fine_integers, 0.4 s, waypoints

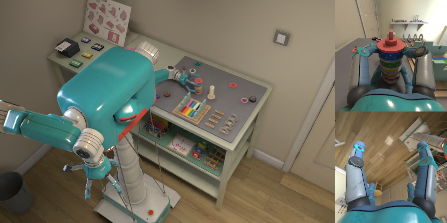R 316 -385 509, 0 0 -100, 0 100 0, 126, tips 0 -73 123, 72 0 123, 0 72 123, -72 0 123. L 150 581 77, 100 0 -3, 1 -71 70, 51, tips 0 32 122, 33 0 122, 0 -33 122, -33 0 122. Base. Camera 808 -674 1443, -38 53 -75, 83 55 -3
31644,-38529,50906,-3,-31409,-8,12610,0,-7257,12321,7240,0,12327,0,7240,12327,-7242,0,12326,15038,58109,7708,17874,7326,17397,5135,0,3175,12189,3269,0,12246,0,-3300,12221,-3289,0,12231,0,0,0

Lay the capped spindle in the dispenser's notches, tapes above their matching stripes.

31634,-38501,50922,-2,-31415,-4,12610,0,-7253,12323,7235,0,12329,0,7235,12329,-7235,0,12329,16952,57209,15171,21059,9188,12834,3638,0,4,10520,-1224,0,9348,0,984,9514,1072,0,9451,0,1,-4
